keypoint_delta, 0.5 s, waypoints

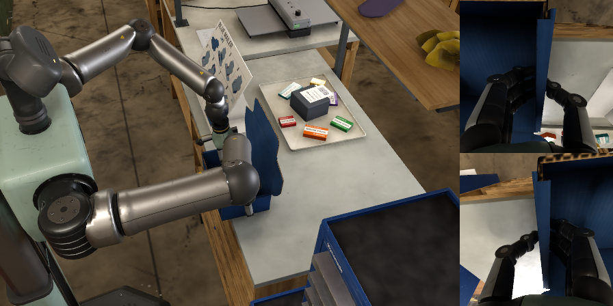R 50 1195 899, 13 99 3, -27 0 96, 4, tips 0 -2 143, 23 20 144, 0 20 145, -23 20 146. L -16 1191 1141, 14 99 3, -22 0 98, 4, tips 0 16 144, 23 -8 143, 0 -6 143, -23 -4 143. Base. Camera 1225, 0 72 70, 100 1 0

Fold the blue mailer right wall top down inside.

R530496444499501506501500497t500515492i500492498m500493498r500490497 L529497439499501494497500503t500484494i500505498m500511495r500512494 B500500500
